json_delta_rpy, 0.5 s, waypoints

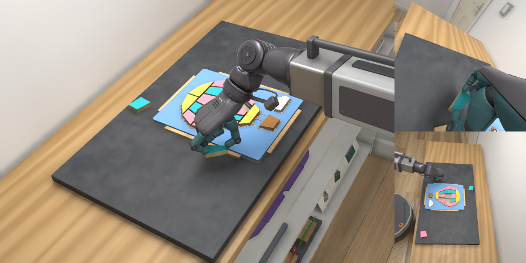R 619 -90 62, -1 2 -100, 70 71 1, 18, tips 17 21 106, 17 75 105, 7 32 71, -8 28 65, -17 31 56. Base. Camera 290 603 830, 35 -65 -68, -91 -40 -8

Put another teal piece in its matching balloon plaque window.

{"arm": {"position": {"x": 6.0, "y": -139.7, "z": -0.2}, "rotation": {"roll": 1.1, "pitch": 0.6, "yaw": -39.2}, "grip": 0.03, "thumb": {"thumb_x": 0.0, "thumb_y": 5.7, "thumb_z": -1.7}, "index": {"index_x": 0.8, "index_y": -6.0, "index_z": -1.7}, "middle": {"middle_x": 0.1, "middle_y": 0.4, "middle_z": -0.8}, "ring": {"ring_x": 0.0, "ring_y": 0.8, "ring_z": -1.7}, "little": {"little_x": 0.4, "little_y": 0.1, "little_z": 0.5}}, "base": {"forward": -0.2, "left": 0.2, "turn_left": 0.0}}
